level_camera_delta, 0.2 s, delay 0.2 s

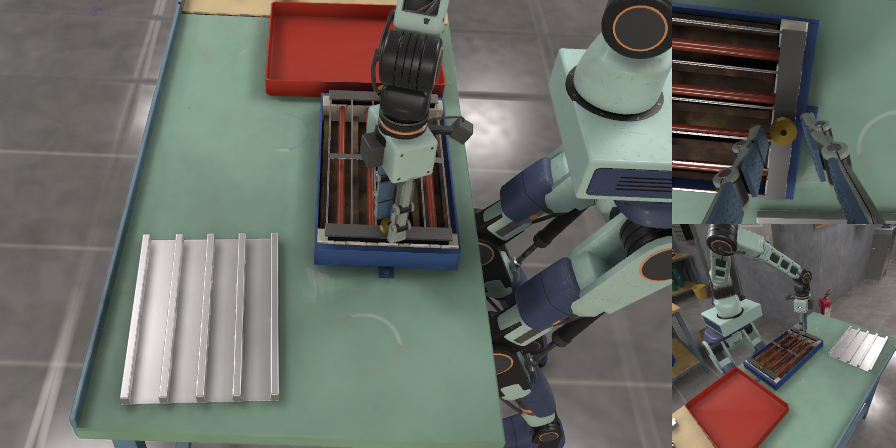R 115 859 772, 1 100 -1, 35 -1 -94, 38. Base. Camera 941, 3 75 66, 100 -4 0

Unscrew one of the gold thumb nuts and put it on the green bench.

R500500499501611499500 B500500500
